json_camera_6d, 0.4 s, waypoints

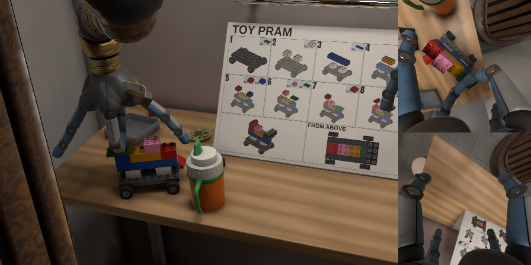R 414 -27 991, 10 87 48, -78 -23 58, 195, tips 0 -110 179, 109 0 179, 0 109 179, -109 0 179. L -160 33 1256, 10 87 48, 3 48 -88, 0, tips 0 9 159, 132 0 168, 0 -6 158, -133 0 168. Base. Camera 716, -10 -87 -48
{"right": {"position": [0.414, -0.027, 0.991], "rotation": [-0.616, 0.433, -0.658, -0.781, -0.232, 0.580], "gripper": 0.195, "thumb": [0.000, -0.110, 0.179], "index": [0.109, 0.000, 0.179], "middle": [0.000, 0.109, 0.179], "ring": [-0.109, 0.000, 0.179]}, "left": {"position": [-0.160, 0.033, 1.256], "rotation": [0.994, -0.106, -0.020, 0.033, 0.479, -0.877], "gripper": 0.000, "thumb": [0.000, 0.009, 0.159], "index": [0.132, 0.000, 0.168], "middle": [0.000, -0.006, 0.158], "ring": [-0.133, 0.000, 0.168]}, "base": [0.000, 0.000, 0.000]}

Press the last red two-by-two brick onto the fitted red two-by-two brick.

{"right": {"position": [0.414, -0.027, 0.990], "rotation": [-0.617, 0.434, -0.657, -0.781, -0.233, 0.579], "gripper": 0.195, "thumb": [0.000, -0.110, 0.179], "index": [0.109, 0.000, 0.179], "middle": [0.000, 0.109, 0.179], "ring": [-0.109, 0.000, 0.179]}, "left": {"position": [-0.161, 0.020, 1.249], "rotation": [0.994, -0.105, -0.020, 0.033, 0.480, -0.877], "gripper": 0.045, "thumb": [0.000, 0.032, 0.163], "index": [0.145, 0.000, 0.158], "middle": [0.000, -0.033, 0.163], "ring": [-0.142, 0.000, 0.162]}, "base": [0.000, 0.000, 0.000]}
